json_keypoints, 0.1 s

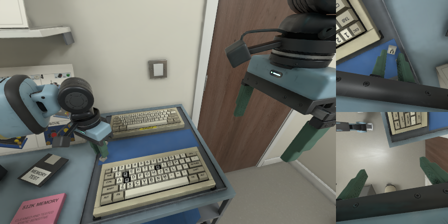R 389 -175 231, -1 0 -100, 97 22 0, 110. L 486 220 43, -1 0 -100, 43 90 0, 22. Camera 199 0 401, 82 0 -57, 0 -100 0
{"right": {"points": [389.3, -175.1, 351.4, 325.4, -189.5, 231.8, 451.8, -160.5, 231.1]}, "left": {"points": [487.0, 220.2, 163.1, 495.4, 239.1, 43.0, 477.2, 201.3, 43.1]}}

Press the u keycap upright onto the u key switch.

{"right": {"points": [389.3, -175.0, 351.3, 325.4, -189.4, 231.6, 451.8, -160.4, 231.0]}, "left": {"points": [487.0, 219.6, 150.0, 495.3, 238.6, 30.0, 477.0, 200.7, 30.1]}}
